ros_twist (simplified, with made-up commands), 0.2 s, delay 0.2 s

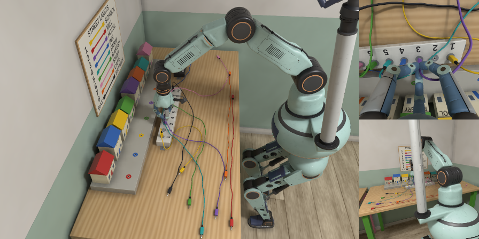R 552 81 832, 1 0 -100, 57 82 1, 0, tips 0 -7 144, 7 3 145, -8 5 145. Base. Camera 329 1078 1790, 11 -71 -69, -99 -13 -2

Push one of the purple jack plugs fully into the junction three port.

twist: {linear: {x: -0.002, y: -0.004, z: -0.004}, angular: {x: 0.00, y: 0.00, z: 0.00}}
gripper: {position: 0.006}
thumb: {thumb_x: 0.000, thumb_y: -0.009, thumb_z: 0.005}
index: {index_x: 0.005, index_y: 0.004, index_z: 0.005}
middle: {middle_x: -0.005, middle_y: 0.005, middle_z: 0.005}
cmd_vel: {linear: {x: 0.000, y: 0.000}, angular: {z: 0.00}}
